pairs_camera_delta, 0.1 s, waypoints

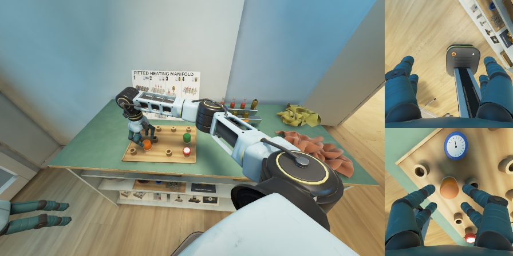R -233 52 623, 0 72 69, 53 -58 61, 44, tips 19 -30 131, 19 30 131, -19 30 131, -19 -30 131. L -346 226 262, 0 72 69, 75 -46 48, 112, tips 19 66 131, 19 -66 131, -19 -66 131, -19 66 131. Base. Head -41 44. Camera 553, 0 -72 -69

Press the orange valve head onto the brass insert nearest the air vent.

R: position x=+0 y=+20 z=+19 rotation rx=+0.1 ry=-0.7 rz=-0.6 grip=-9 thumb thumb_x=+0 thumb_y=+4 thumb_z=+0 index index_x=+0 index_y=-4 index_z=+0 middle middle_x=+0 middle_y=-5 middle_z=+0 ring ring_x=+0 ring_y=+5 ring_z=+0 | L: position x=+0 y=+0 z=+0 | base forward=+0 left=+0 turn_left=+0.0 | head pan=+0.3 tilt=+0.1
